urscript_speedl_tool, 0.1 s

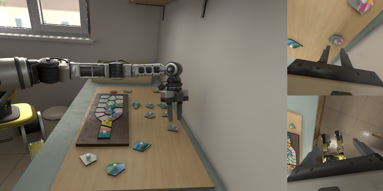R -505 100 282, 0 100 0, -80 0 -60, 110. L 161 365 625, 11 95 -30, 93 1 36, 33. Base. Camera 431, 3 39 92, 100 -7 0

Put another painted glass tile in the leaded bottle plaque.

speedl(in_tool([0.000, 0.000, 0.000, 0.00, 0.00, 0.00]), a=5) # right
rq_move(0) # right
speedl(in_tool([0.006, 0.005, 0.002, 0.00, 0.00, 0.00]), a=5) # left
rq_move(179) # left
set_base([0.000, 0.000, 0.00])
